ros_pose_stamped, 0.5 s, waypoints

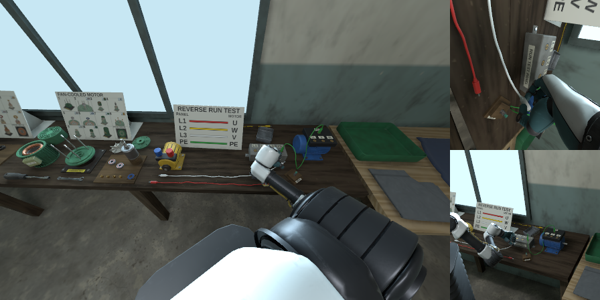R 272 -524 900, -47 -65 -60, 88 -25 -41, 1, tips 20 35 106, 19 58 107, 7 45 63, -10 43 56, -22 42 51. Base. Head -33 49. Camera 57 -47 1526, 55 -35 -76, -54 -84 0
pose: {position: {x: 0.2717, y: -0.5240, z: 0.8999}, orientation: {x: 0.660, y: 0.604, z: -0.438, w: 0.090}}
gripper: {position: 0.0014}
thumb: {thumb_x: 0.0205, thumb_y: 0.0351, thumb_z: 0.1057}
index: {index_x: 0.0187, index_y: 0.0580, index_z: 0.1075}
middle: {middle_x: 0.0066, middle_y: 0.0449, middle_z: 0.0626}
ring: {ring_x: -0.0103, ring_y: 0.0428, ring_z: 0.0556}
little: {little_x: -0.0221, little_y: 0.0422, little_z: 0.0509}
base: {forward: 0.0000, left: 0.0000, turn_left: 0.000}
head: {pan: -0.570, tilt: 0.856}

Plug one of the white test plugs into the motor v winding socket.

pose: {position: {x: 0.2686, y: -0.5452, z: 0.9338}, orientation: {x: 0.506, y: 0.671, z: -0.539, w: 0.057}}
gripper: {position: 0.0000}
thumb: {thumb_x: 0.0195, thumb_y: 0.0401, thumb_z: 0.1037}
index: {index_x: 0.0194, index_y: 0.0536, index_z: 0.1054}
middle: {middle_x: 0.0066, middle_y: 0.0444, middle_z: 0.0628}
ring: {ring_x: -0.0105, ring_y: 0.0426, ring_z: 0.0555}
little: {little_x: -0.0217, little_y: 0.0422, little_z: 0.0511}
base: {forward: 0.0000, left: -0.0001, turn_left: 0.000}
